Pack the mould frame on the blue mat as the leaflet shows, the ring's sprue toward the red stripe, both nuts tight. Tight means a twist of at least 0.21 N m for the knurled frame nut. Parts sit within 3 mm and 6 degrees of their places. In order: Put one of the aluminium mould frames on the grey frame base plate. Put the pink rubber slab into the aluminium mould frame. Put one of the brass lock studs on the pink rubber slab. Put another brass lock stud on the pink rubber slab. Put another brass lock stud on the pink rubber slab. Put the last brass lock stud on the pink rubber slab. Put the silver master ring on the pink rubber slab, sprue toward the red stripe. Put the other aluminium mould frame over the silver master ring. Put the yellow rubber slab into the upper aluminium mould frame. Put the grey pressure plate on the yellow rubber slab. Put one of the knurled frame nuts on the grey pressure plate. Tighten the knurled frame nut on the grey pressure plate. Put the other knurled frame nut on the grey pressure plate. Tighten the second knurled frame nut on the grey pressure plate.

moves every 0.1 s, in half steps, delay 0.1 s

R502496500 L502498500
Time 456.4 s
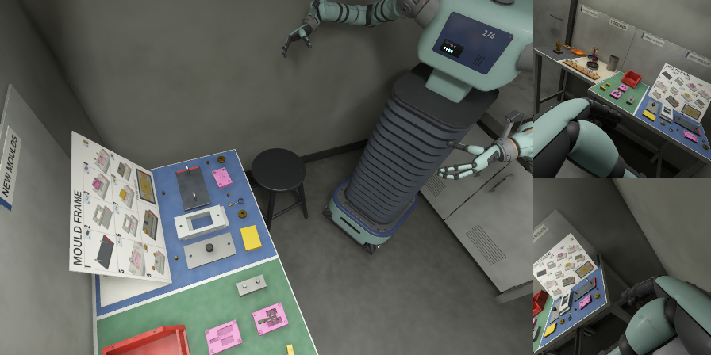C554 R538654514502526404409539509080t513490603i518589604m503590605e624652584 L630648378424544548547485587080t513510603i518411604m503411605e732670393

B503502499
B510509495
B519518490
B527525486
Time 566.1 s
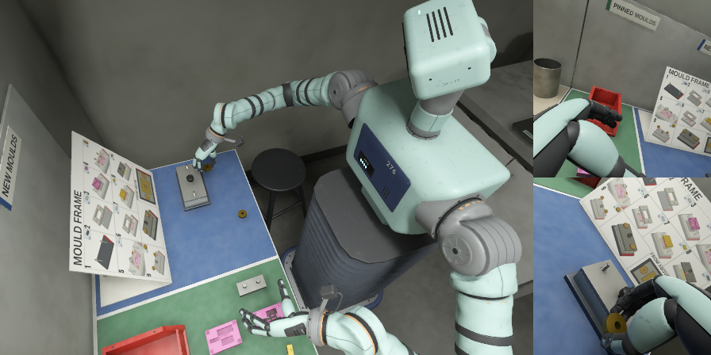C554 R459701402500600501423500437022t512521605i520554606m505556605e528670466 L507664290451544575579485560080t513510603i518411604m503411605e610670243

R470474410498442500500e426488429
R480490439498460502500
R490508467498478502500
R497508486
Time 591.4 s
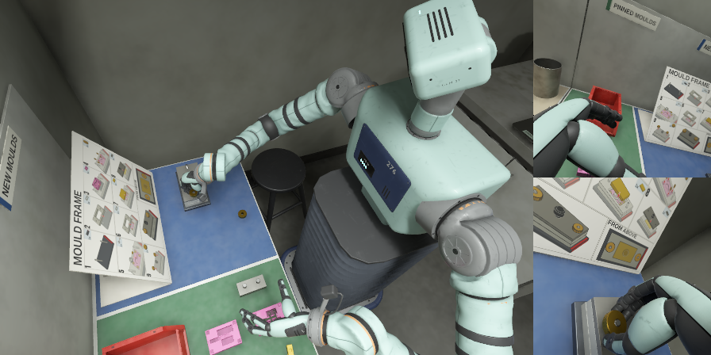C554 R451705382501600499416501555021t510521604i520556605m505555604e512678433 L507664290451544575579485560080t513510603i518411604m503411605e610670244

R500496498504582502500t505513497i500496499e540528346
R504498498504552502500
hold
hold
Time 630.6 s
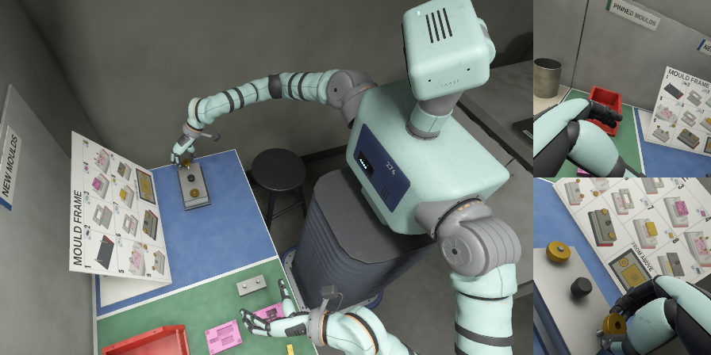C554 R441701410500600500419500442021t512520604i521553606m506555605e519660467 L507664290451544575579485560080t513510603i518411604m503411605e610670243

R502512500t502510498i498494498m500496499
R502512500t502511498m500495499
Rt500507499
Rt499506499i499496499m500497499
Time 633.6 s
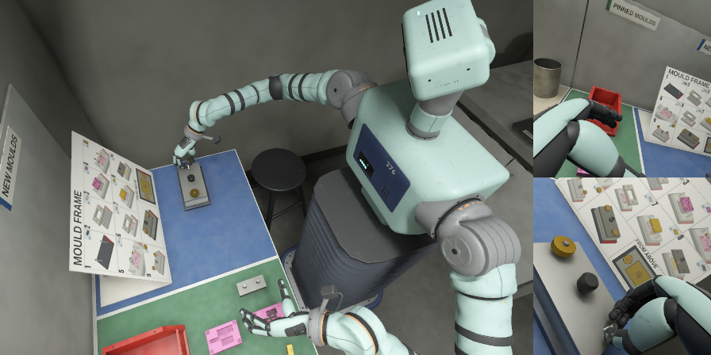C554 R441704410500600500419500442009t513527604i520547604m506550604e520662466 L507664290451544575579485560080t513510603i518411604m503411605e610670243

Rt501506498i499496499m499496499
Rt501506499
Rt501507498i500497499m500497499
hold
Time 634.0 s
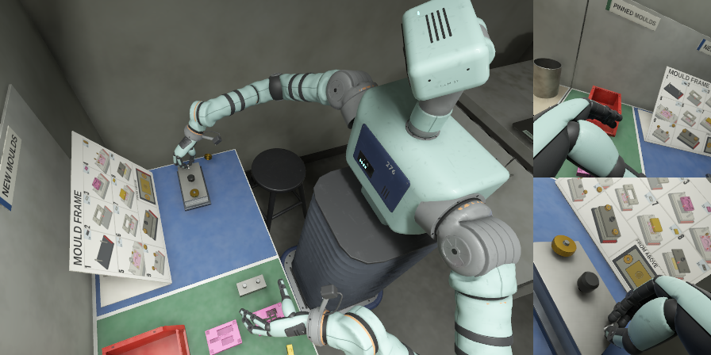C554 R442704410500600500419500442004t513529603i519544604m505547604e520662466 L507664290451544575579485560080t513510603i518411604m503411605e610670243

Rt500507498i500497499m500498500
hold
hold
Rt501508498m500499500
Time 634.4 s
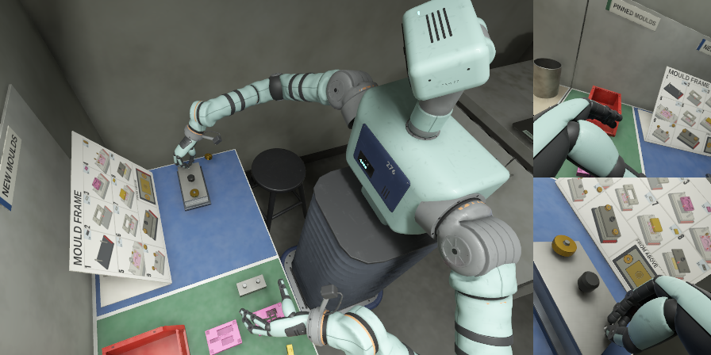C554 R442704410500600500419500442001t513530603i519543604m505545603e520662466 L507664290451544575579485560080t513510603i518411604m503411605e610670243

Rm500499500
hold
Ri499498500m500498500
R502498500
Rt501508497i499497499
Rt501509497i500496499m500498499
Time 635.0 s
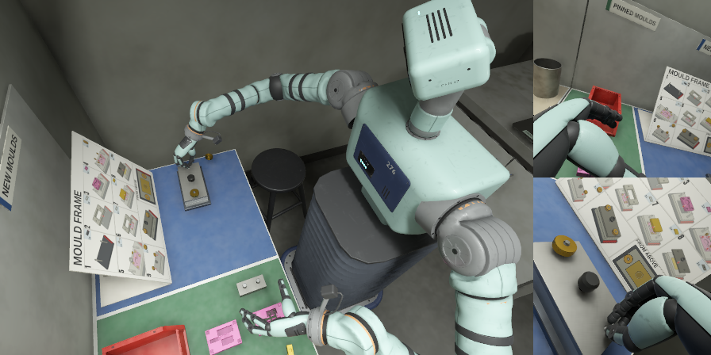C554 R442704410500600500419500442000t513531603i519543604m505544604e520662467 L507664290451544575579485560080t513510603i518411604m503411605e610670243

hold
Rt501508498
Rt500505499i499500500m500501500
Rt500495500i501510501m500510501
Rt500485501i501521502m500517502
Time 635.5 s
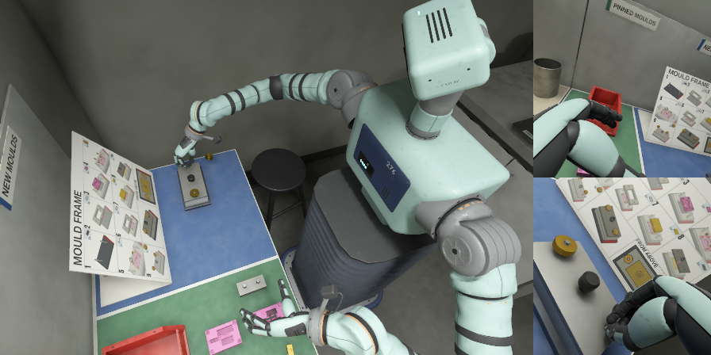C554 R442704410500600500419500442000t513531604i519542605m505545604e520662467 L507664290451544575579485560080t513510603i518411604m503411605e610670243

Rt500483501i501519501m500520501
Rt500486501i500516500
R502496500
hold
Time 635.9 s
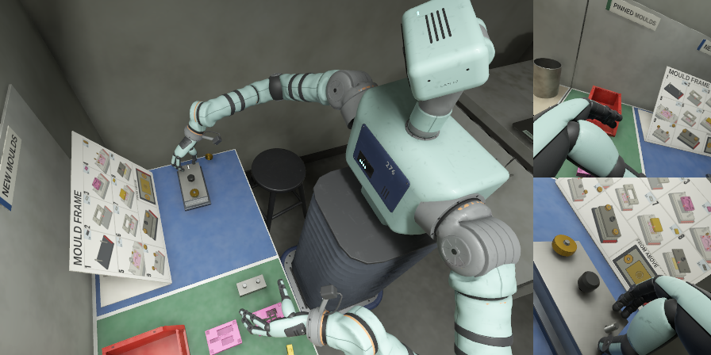C554 R442704410500600500419500442036t513515605i520563606m505565605e520662467 L507664290451544575579485560080t513510603i518411604m503411605e610670243

hold
hold
hold
R502484500
R502468500
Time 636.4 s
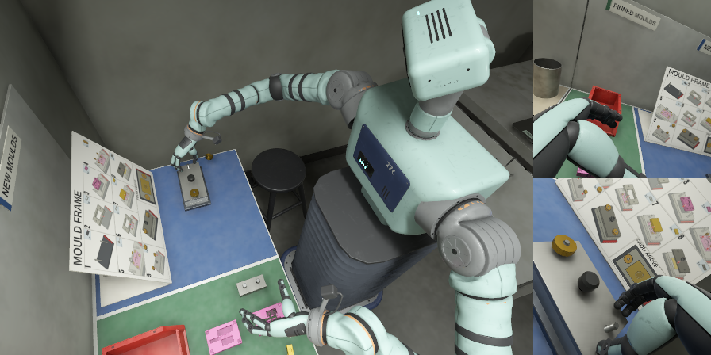C554 R442704410500600500419500442040t513513605i520566605m505566605e520662467 L507664290451544575579485560080t513510603i518411604m503411605e610670243

R505462508492504497500
R511468523480510493500
R518480539469516486500
R523492554459522481500
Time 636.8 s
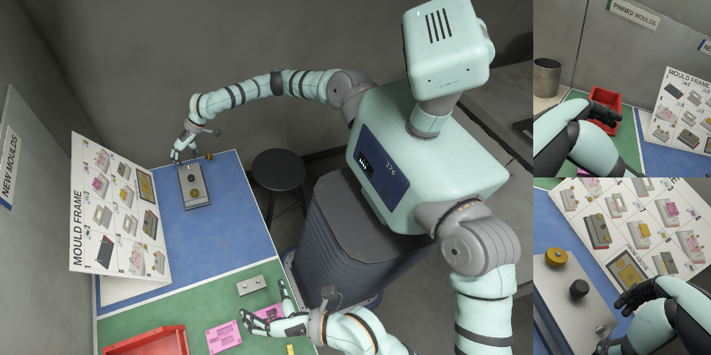C554 R443698412502600493417498445040t513513605i520566605m505566605e521658470 L507664290451544575579485560080t513510603i518411604m503411605e610670243

R524500560453526481500
R524504560451526481500
R527506556451524481500e553528513
R527508554453524481500e554532507
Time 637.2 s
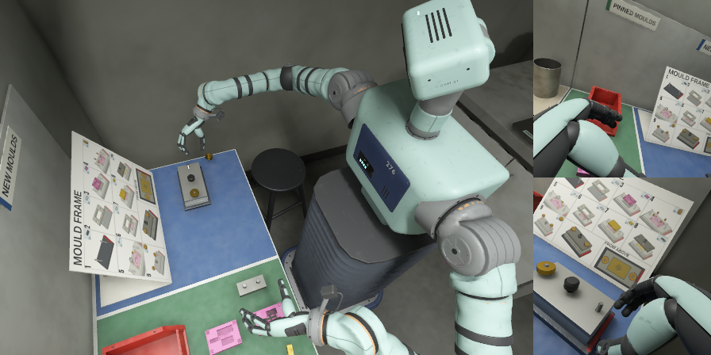C554 R448697423512590459408495462040t513513605i520566605m505566605e532659477 L507664290451544575579485560080t513510603i518411604m503411605e610670243

R527514552453524483500e548536499
R525520548453524485500e545542491
R523530542455524489500
R522536537456522491500
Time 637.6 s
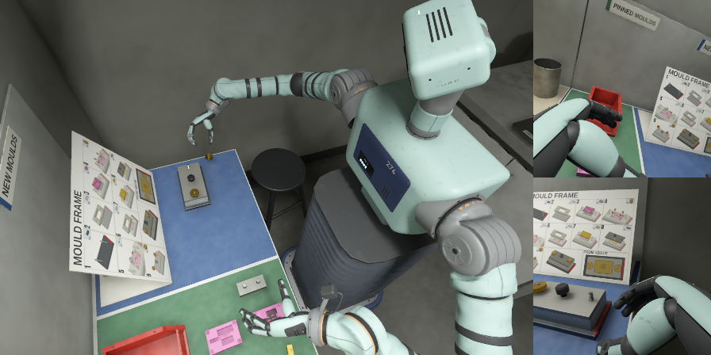C554 R453700434512567427402497482040t513513605i520566605m505566605e543667477 L507664290451544575579485560080t513510603i518411604m503411605e610670243

R520542533458522495500
R518548529458522497500
R515542523464518498500
R511532517472514498500
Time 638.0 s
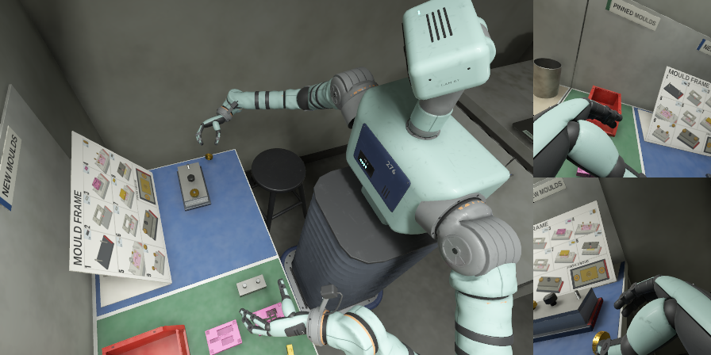C554 R457709441500539408400498500040t513513605i520566605m505566605e550679470 L507664290451544575579485560080t513510603i518411604m503411605e610670243

R507518508484508499500
R504506502494504500500
hold
hold
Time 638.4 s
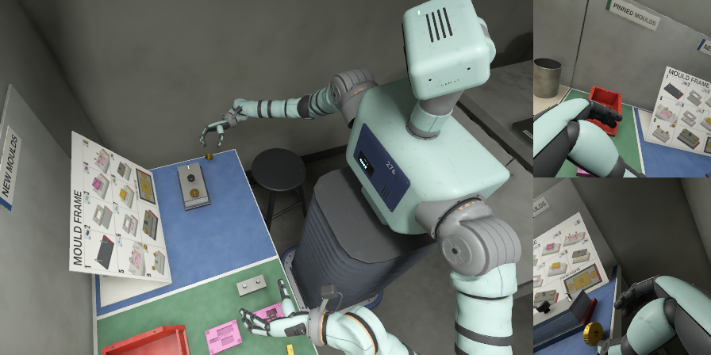C554 R458714444493526404400500507040t513513605i520566605m505566605e551683465 L507664290451544575579485560080t513510603i518411604m503411605e610670243

R501500484498498500500
R498506468494496500500
R496506466494496502500
R498504472496498502500
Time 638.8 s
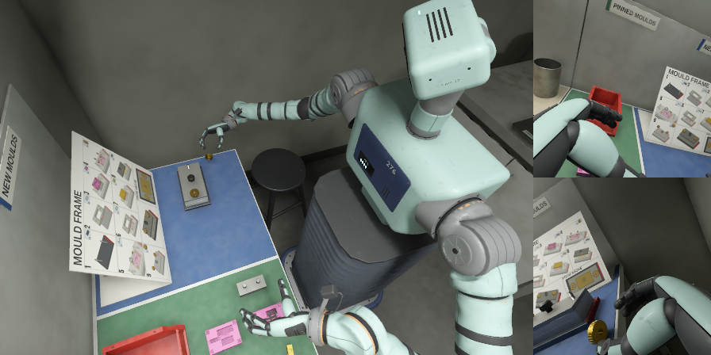C554 R458715440494524403400500506040t513513605i520566605m505566605e550684464 L507664290451544575579485560080t513510603i518411604m503411605e610670243

R502502476498500500500
R501500478
R501502480
R501502480
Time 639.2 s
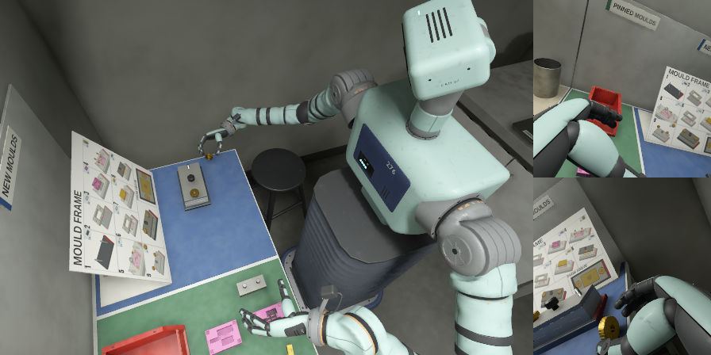C554 R457716434495521402400500505040t513513605i520566605m505566605e550686461 L507664290451544575579485560080t513510603i518411604m503411605e610670243

R501500488
hold
hold
R502496500t500507500i500495500m500495500
hold
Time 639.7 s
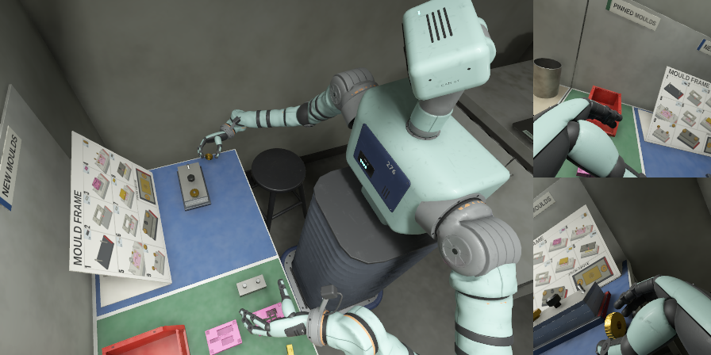C554 R457717432495522402400500505040t513513605i520566605m505566605e550687460 L507664290451544575579485560080t513510603i518411604m503411605e610670243

Rt500507500i500495500
Rt500506500i500495500m500495500
Rt500505500i500495500
Rt500505500i500494500m500496500
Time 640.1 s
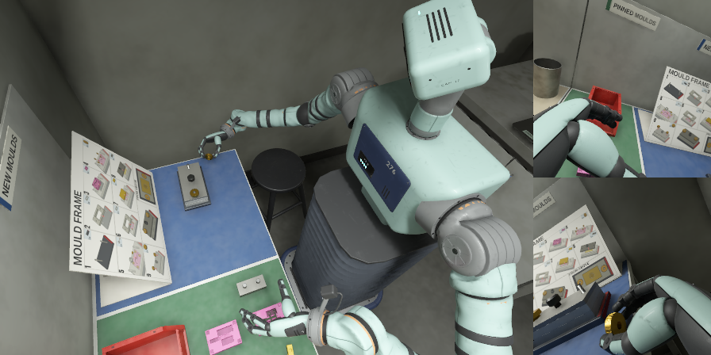C554 R457716432495522402400500505027t513520605i520560605m505561605e550687460 L507664290451544575579485560080t513510603i518411604m503411605e610670243

Rt500500499i500494500m501500500
Ri500496500
Rt500508498i499498499m500497499
Rt501515496i499497498m500495498
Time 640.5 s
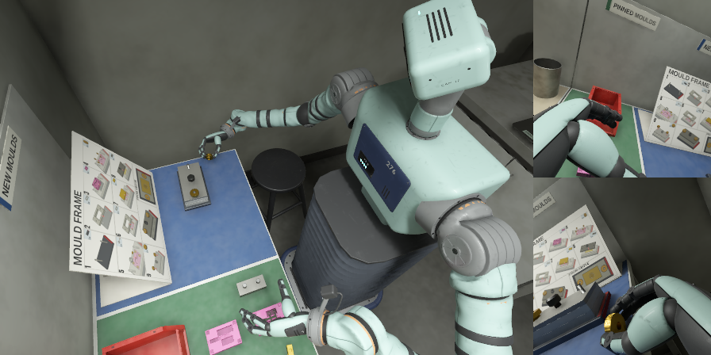C554 R457716432495522402400500505023t513521605i521555606m506559605e550687460 L507664290451544575579485560080t513510603i518411604m503411605e610670243

Rt501512498i499498499m500496499
Rt501511498i499495499m500495499
hold
Ri499494498m499494498
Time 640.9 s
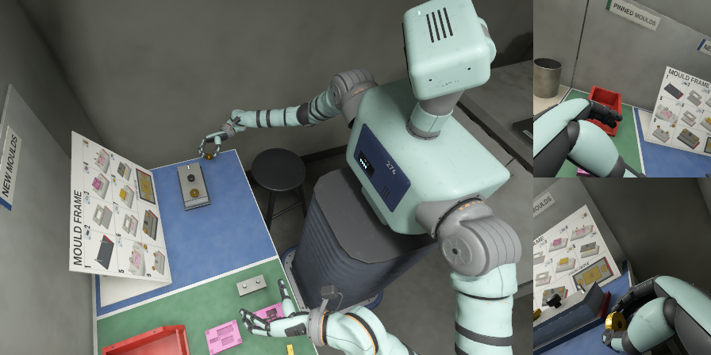C554 R457716432495522402400500505021t513524604i520556605m506559605e550687460 L507664290451544575579485560080t513510603i518411604m503411605e610670243

Rt500511497
hold
Rt500512496m500494498
hold
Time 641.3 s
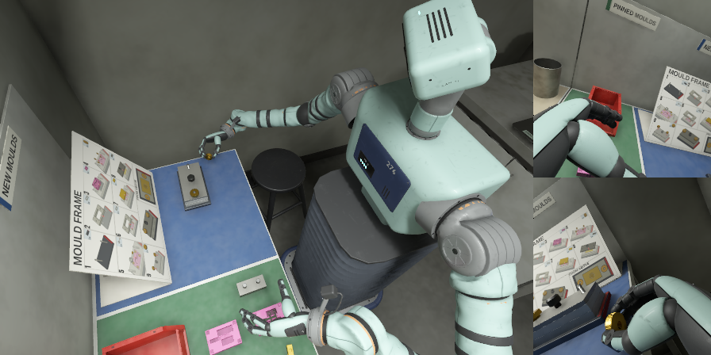C554 R457716432495522402400500505020t513524605i520555605m505558605e550687460 L507664290451544575579485560080t513510603i518411604m503411605e610670243

Ri499494499
Rt500512497
R502494500t500513497m500493498
R502480500i499493498
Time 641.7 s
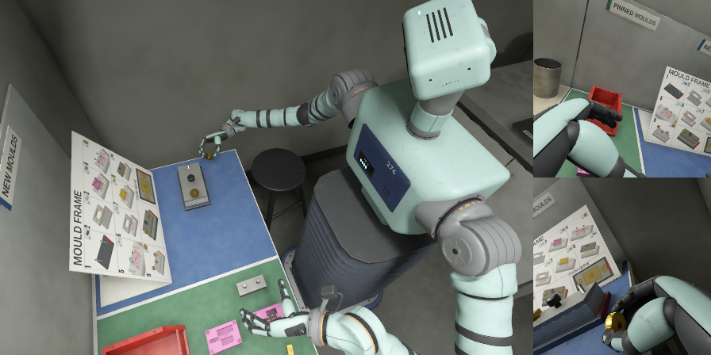C554 R457716432495522402400500505020t513524604i520555605m505559605e550687460 L507664290451544575579485560080t513510603i518411604m503411605e610670243

R500464498502498500500t501514496
R498454496512496503500
R495450490524492506500t501515495m500492497
R491452483538484506500
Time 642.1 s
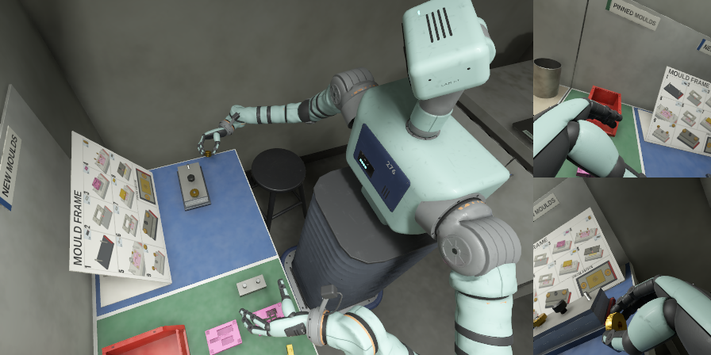C554 R457710431496526403400499503020t513524605i520555605m505559605e552685464 L507664290451544575579485560080t513510603i518411604m503411605e610670243

R487456477548480507500
R486458475552480509500
R486458475554480509500
R486460473554480509500
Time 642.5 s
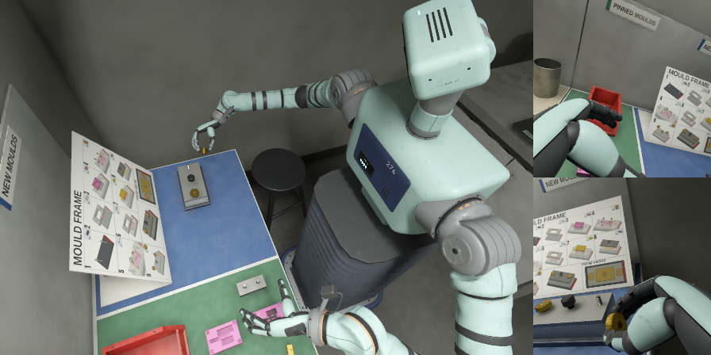C554 R454702427506556418401495489019t513524604i520555605m505558605e547674473 L507664290451544575579485560080t513510603i518411604m503411605e610670243

R486460473551478511500
R486464471551478513500
R486472469551480515500
R486480467551480517500
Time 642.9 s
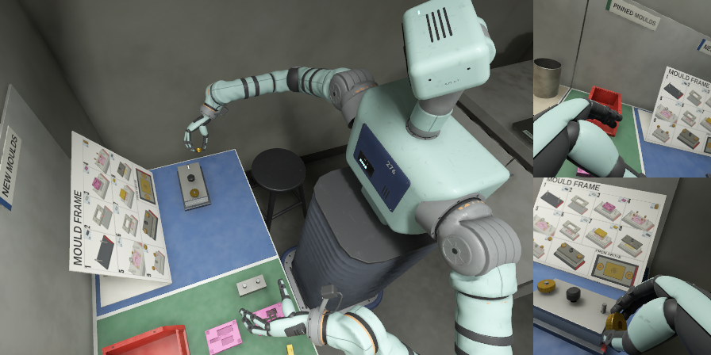C554 R450696422511585448405495471019t513524604i520555605m505558605e536660478 L507664290451544575579485560080t513510603i518411604m503411605e610670243

R486486465549480521500
R484490463547478523500
R484496461547478525500
R486504463545480525500
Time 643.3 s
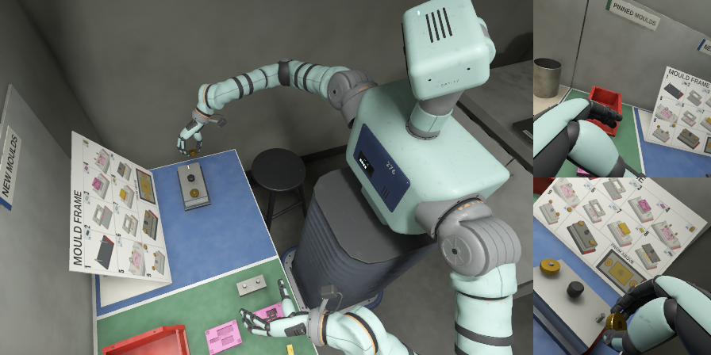C554 R446694416502599485411495454019t513524604i520555605m506558605e526653476 L507664290451544575579485560080t513510603i518411604m503411605e610670243

R488510469537484522500
R493516480523488514500
R499522492512494507500
R502516498
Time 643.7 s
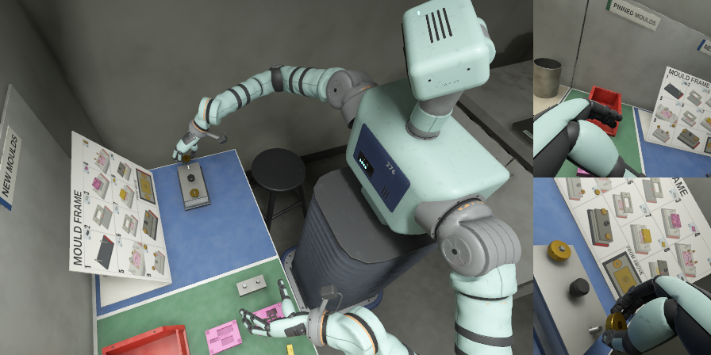C554 R443697410487598512419496442019t513524604i520555605m506558605e520656470 L507664290451544575579485560080t513510603i518411604m503411605e610670243

hold
hold
hold
R502498500498500498500
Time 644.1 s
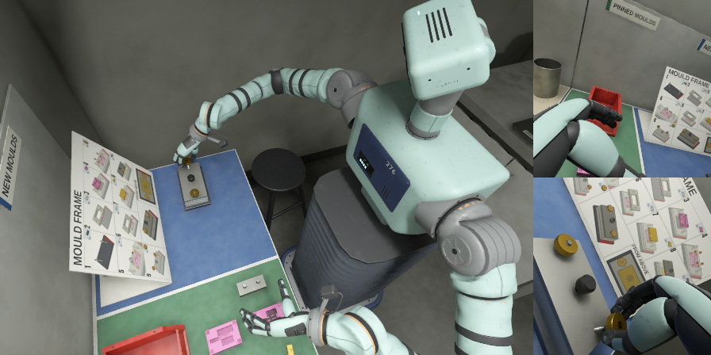C554 R443699410486598513419496441019t513524604i520555605m506558605e520657469 L507664290451544575579485560080t513510603i518411604m503411605e610670243

R500502500494500496500
R500504502494500498500
R502504502
R504504500
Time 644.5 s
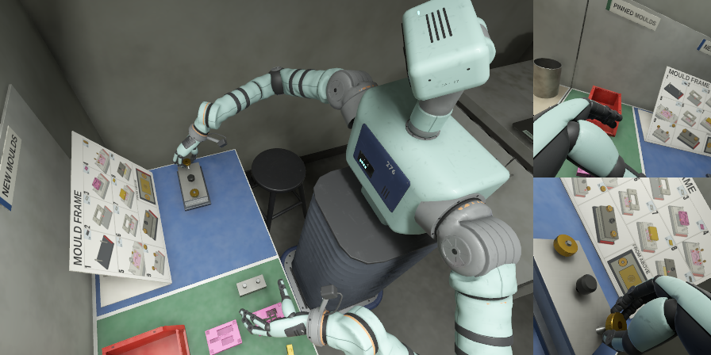C554 R443700410487599510419496441019t513524604i520555605m506558605e520658469 L507664290451544575579485560080t513510603i518411604m503411605e610670243

R502504500
R502502500
hold
hold
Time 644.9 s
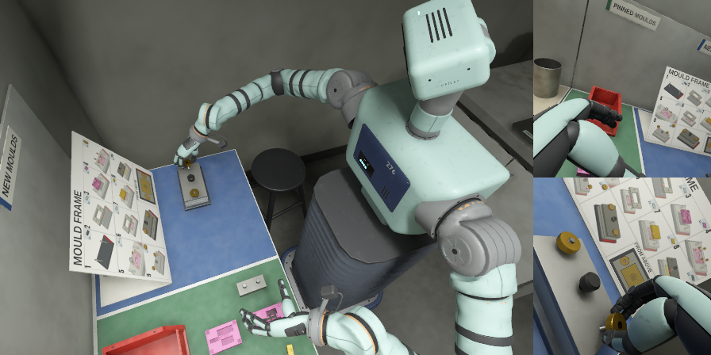C554 R443702410487599510419496441019t513524604i520555605m506558605e521658469 L507664290451544575579485560080t513510603i518411604m503411605e610670243

hold
R502498500
R502502500
R502504500
R502506500
R502504500
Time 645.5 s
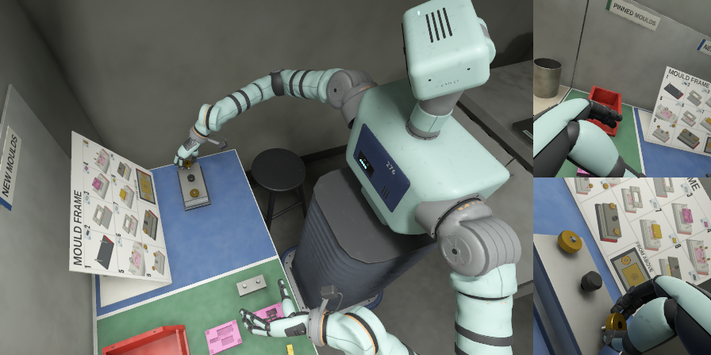C554 R443703410487599510419496441019t513524604i520555605m506558605e521659469 L507664290451544575579485560080t513510603i518411604m503411605e610670243

hold
R500496500500500500500
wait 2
Rt501511497i499495499m500494498
Rt500504499i500498499m500498499
Rt500499500i500501500m500501500
R502496500t500499500i500502500
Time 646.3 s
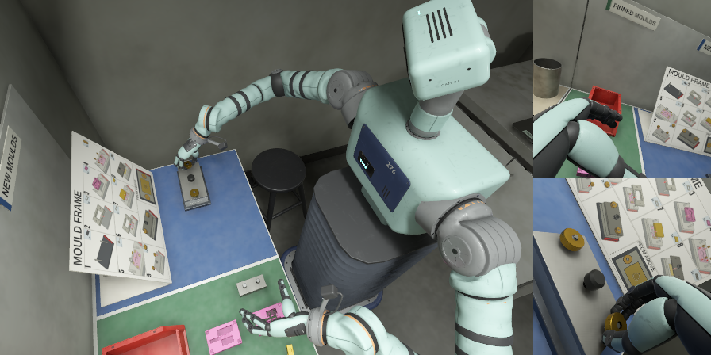C554 R443704410488599510419496441021t513523605i520555605m506558605e521659469 L507664290451544575579485560080t513510603i518411604m503411605e610670243

Rt500499500i500502500m500502500
Rt500498500i500503500m500503500
Rt500494500i500506500m500506500
Rt500493499i500506500
Rt500495500m500502500
hold
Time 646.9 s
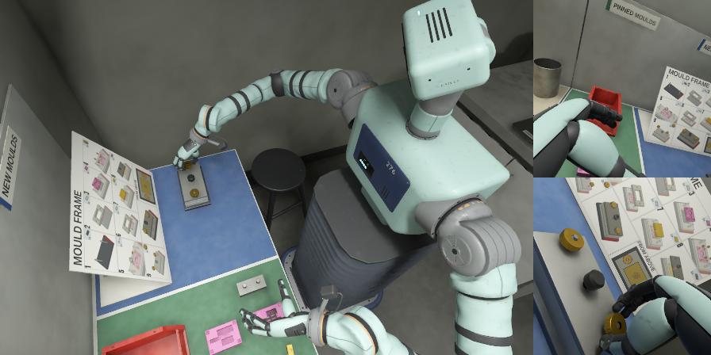C554 R443704410488599510419496441033t513517605i520561605m506564605e521659469 L507664290451544575579485560080t513510603i518411604m503411605e610670243

R502496500498500498500
R500496502495500492500
R498496504489500487500
R498498504487500485500
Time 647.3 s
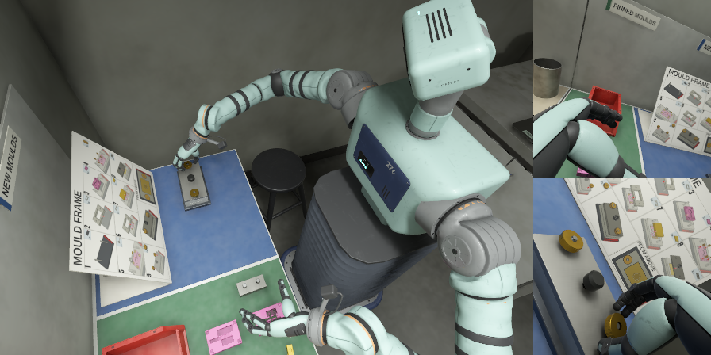C554 R443704410491599508419497441036t513515605i521563605m506564605e520659469 L507664290451544575579485560080t513510603i518411604m503411605e610670243

R498498502489500485500
R498496502493500492500
hold
hold
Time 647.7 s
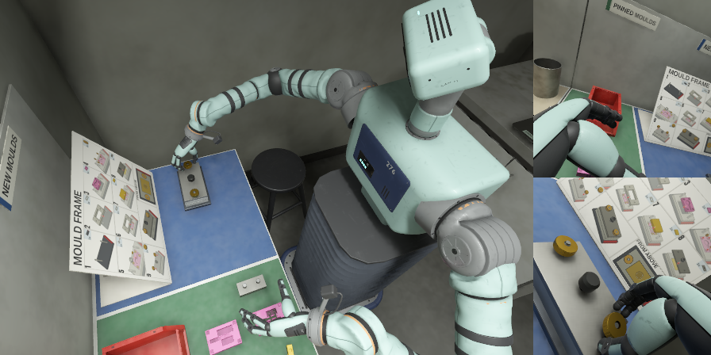C554 R442704410500600500419500441036t513515605i521563605m506564605e519657468 L507664290451544575579485560080t513510603i518411604m503411605e610670243

hold
R504498500500470500500t500501500m500498500
R502498500500436500500e485500487
R500498500500418500500
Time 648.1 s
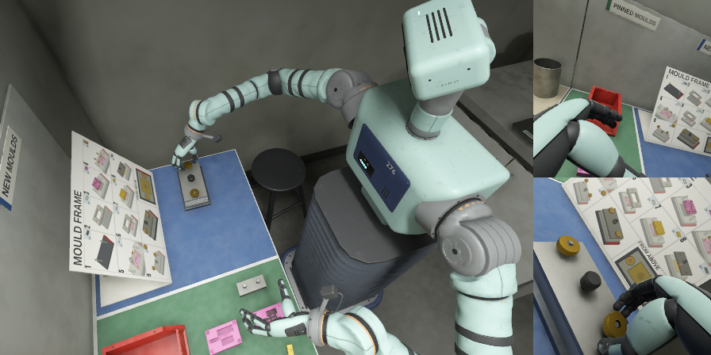C554 R442704410500600500425500434036t513515605i521563605m506564605e518657468 L507664290451544575579485560080t513510603i518411604m503411605e610670243

R502498500500408500500
R502496500500404500500
R502494498500402500500t500503500i499498500m500498500
R502494498500402500500t500505500i499495500m500496500
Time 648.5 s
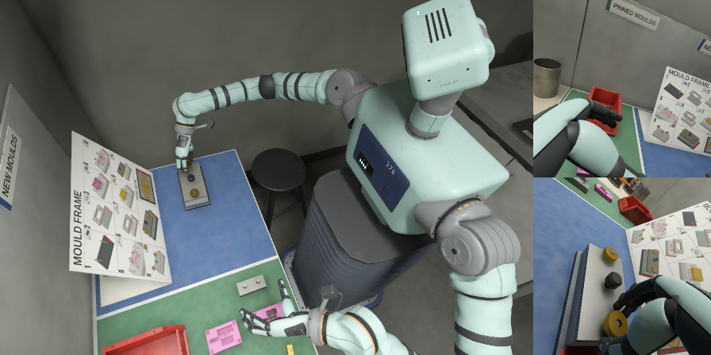C554 R442704411500600500482500402034t513516605i521563605m506562605e511657460 L507664290451544575579485560080t513510603i518411604m503411605e610670243

R502496498500404500500t500505500
R502496498502412500500t500505500i500496500m500496500
R504496500502432502500t499500500i500496500m500496500
R504496500502488500500i500496500m500496500
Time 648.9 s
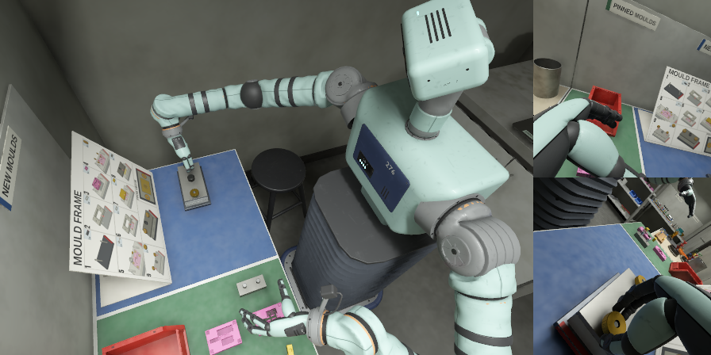C554 R442704410500600499551499414026t513520605i520558605m506558605e498653442 L507664290451544575579485560080t513510603i518411604m503411605e610670243

R504496500504546500500i500501500m500496500
R504498502502584500500t500502499i501500500m500501500
R504498504500604500500t501507499i500498500m499500500
R502498502500610500500t502512498i500495499m500498499
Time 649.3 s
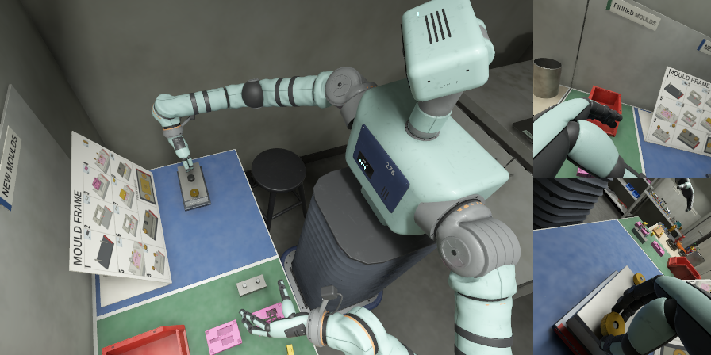C554 R442704410500600501531501405025t512518605i520557605m506555605e502655449 L507664289451544575579485560080t513510603i518411604m503411605e610670243

R502498500500610502500t502513497m500495498
R502496500500612502500t502510498i499495499m500494498e554500562
R502496500498612502500i499494499m499493498
R502498498498610502500
